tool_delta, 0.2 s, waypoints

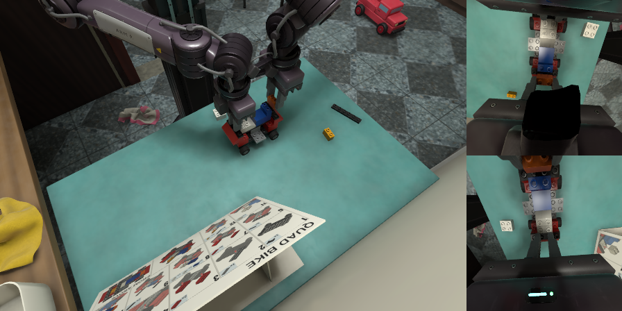R -8 545 388, 0 100 0, 50 0 -87, 14. L 96 521 446, 0 100 -1, -50 0 87, 31. Base. Camera 644, -2 88 47, 100 2 0

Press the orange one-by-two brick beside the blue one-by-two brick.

R499500501500500500501 L501500505500500500490 B500500500
